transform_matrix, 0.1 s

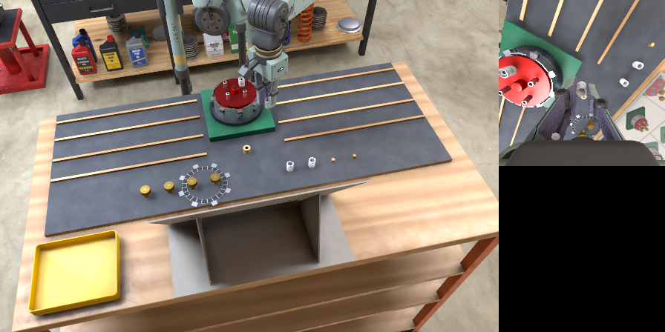R 643 76 155, 1 1 -100, 88 48 1, 16. Base. Camera 1438 -110 926, -60 10 -79, 20 98 -3
matrix: -0.476 0.879 0.005 0.643 0.879 0.476 0.008 0.076 0.005 0.008 -1.000 0.155; gripper: 0.016
base: 0.000 0.000 0.000

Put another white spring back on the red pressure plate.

matrix: -0.594 0.804 0.003 0.604 0.804 0.594 0.000 0.033 -0.002 0.002 -1.000 0.173; gripper: 0.011
